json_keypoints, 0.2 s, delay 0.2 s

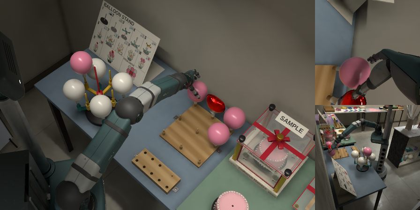R 642 533 173, 56 -9 -82, 16 99 0, 96, tips 15 -13 123, 21 104 125, 4 107 125. Base. Camera 243 -533 1597, 11 57 -82, 98 -18 1
{"arm": {"points": [574.9, 544.3, 271.3, 632.9, 475.7, 172.8, 651.5, 590.2, 172.5], "thumb": [14.9, -12.9, 122.6], "index": [21.0, 104.3, 124.7], "middle": [3.7, 106.6, 125.4]}, "base": [0.0, 0.0, 0.000]}

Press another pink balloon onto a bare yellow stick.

{"arm": {"points": [574.9, 543.9, 248.5, 633.3, 475.7, 150.0, 651.7, 590.3, 149.9], "thumb": [14.9, -12.8, 122.7], "index": [21.1, 105.9, 123.8], "middle": [3.8, 107.0, 125.5]}, "base": [0.1, 0.0, 0.000]}
